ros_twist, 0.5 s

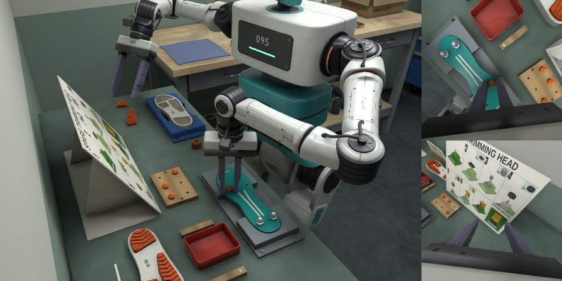R 437 -301 193, 54 19 -82, 34 -94 0, 76. L 364 119 43, 0 0 -100, 75 -66 0, 25. Base. Camera 873 688 702, -51 -65 -55, -78 62 -1

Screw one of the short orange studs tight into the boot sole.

right_twist: {linear: {x: 0.000, y: 0.000, z: 0.000}, angular: {x: 0.00, y: 0.00, z: 0.00}}
right_gripper: {position: 0.076}
left_twist: {linear: {x: -0.001, y: 0.000, z: 0.001}, angular: {x: -0.01, y: -0.01, z: -0.31}}
left_gripper: {position: 0.000}
cmd_vel: {linear: {x: 0.000, y: 0.000}, angular: {z: 0.000}}
